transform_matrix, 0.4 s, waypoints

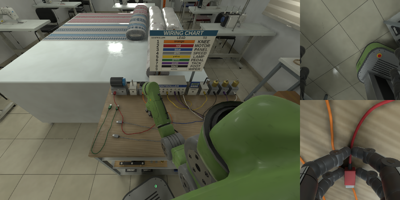R 486 -297 18, -2 -10 -99, 10 99 -11, 0, tips 19 -5 147, 18 9 147, -18 16 147, -18 -17 147. L 299 499 26, 0 0 -100, 38 -93 0, 126, tips 18 74 147, 18 -74 147, -18 -74 147, -18 74 147. Base. Head -30 50. Camera 99 -38 715, 56 -32 -76, -50 -87 0
right matrix: -0.995 0.097 -0.023 0.486 0.099 0.990 -0.105 -0.297 0.013 -0.107 -0.994 0.018; gripper: 0.000; thumb: 0.019 -0.005 0.147; index: 0.018 0.009 0.147; middle: -0.018 0.016 0.147; ring: -0.018 -0.017 0.147
left matrix: 0.926 0.378 -0.004 0.299 0.378 -0.926 0.001 0.499 -0.003 -0.003 -1.000 0.026; gripper: 0.126; thumb: 0.018 0.074 0.147; index: 0.018 -0.074 0.147; middle: -0.018 -0.074 0.147; ring: -0.018 0.074 0.147
base: 0.000 0.000 0.000
head: -0.524 0.868

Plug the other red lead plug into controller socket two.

right matrix: -0.995 0.097 -0.023 0.486 0.099 0.990 -0.105 -0.297 0.013 -0.107 -0.994 0.022; thumb: 0.019 0.022 0.130; index: 0.018 -0.028 0.122; middle: -0.018 -0.024 0.124; ring: -0.018 0.023 0.124
left matrix: 0.926 0.378 -0.005 0.299 0.378 -0.926 0.001 0.499 -0.004 -0.002 -1.000 0.026
